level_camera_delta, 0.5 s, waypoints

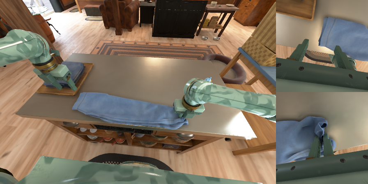R 221 474 219, 6 100 0, 99 -6 -11, 9. L -346 364 317, 0 100 0, 99 0 -11, 67. Base. Head 6 52. Camera 1406, 0 78 62, 100 0 0

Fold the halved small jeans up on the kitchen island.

R494488501500500500497 L500500500 B500500500
